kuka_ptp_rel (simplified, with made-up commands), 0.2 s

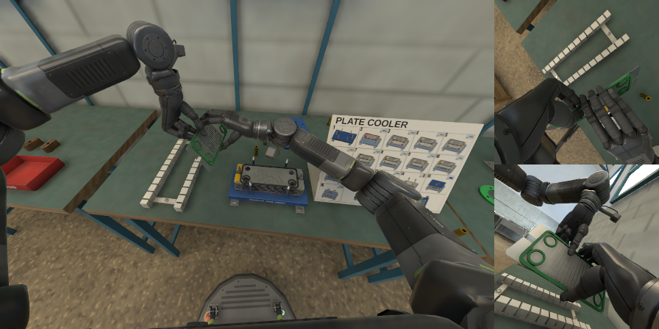R joints 62 27 -62 87 137 -29 -69, 510 89 207, 11 81 -57, 15 56 82, 83, tips 19 -1 126, 22 99 125, 3 95 125, -15 97 122, -28 100 105. L joints 106 35 -88 90 104 -98 137, 482 113 240, -11 -64 -76, -13 -75 65, 0, tips 15 -37 124, 23 -52 125, 5 -51 124, -10 -43 56, -22 -42 51. Torso joints 299. Base. Head -3 46. Camera 91 -3 538, 67 -3 -75, -5 -100 0

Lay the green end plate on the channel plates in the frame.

R: GRIP(68.4)
L: SET_thumb({thumb_x -0.2, thumb_y 16.4, thumb_z 6.1})
L: SET_index({index_x 2.0, index_y -10.1, index_z 4.1})
L: SET_middle({middle_x 0.0, middle_y -7.0, middle_z 3.0})
